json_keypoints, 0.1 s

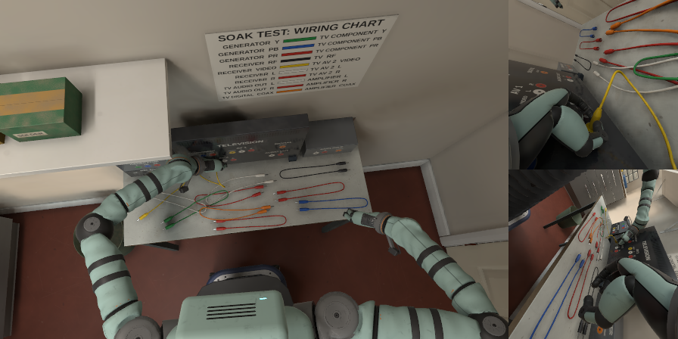R 349 -401 125, 39 -12 -91, 29 96 0, 8, tips 14 25 91, 15 54 92, 5 37 62. L 591 42 64, 41 -3 -91, 7 100 0, 2, tips 18 -30 89, 15 -51 93, 6 -37 53. Base. Camera 224 -50 1218, 28 -4 -96, -12 -99 0
{"right": {"points": [302.6, -386.8, 234.3, 345.3, -414.9, 124.8, 353.6, -387.9, 124.8], "thumb": [14.4, 24.7, 90.6], "index": [14.9, 54.3, 91.7], "middle": [5.0, 36.8, 62.3]}, "left": {"points": [541.7, 45.4, 173.7, 591.8, 53.2, 64.4, 590.2, 31.7, 64.3], "thumb": [18.1, -29.9, 88.8], "index": [14.9, -50.8, 93.2], "middle": [5.8, -37.3, 52.9]}, "base": [0.0, 0.0, 0.000]}

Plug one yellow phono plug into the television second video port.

{"right": {"points": [302.8, -386.7, 234.3, 345.5, -414.9, 124.8, 353.7, -388.0, 124.7], "thumb": [14.5, 24.8, 91.0], "index": [14.6, 54.3, 92.1], "middle": [4.7, 36.9, 62.2]}, "left": {"points": [535.5, 46.6, 189.9, 585.4, 54.6, 80.5, 583.9, 32.7, 80.4], "thumb": [18.1, -29.9, 87.8], "index": [15.9, -48.8, 92.2], "middle": [5.7, -37.3, 52.8]}, "base": [-0.2, 0.0, 0.000]}
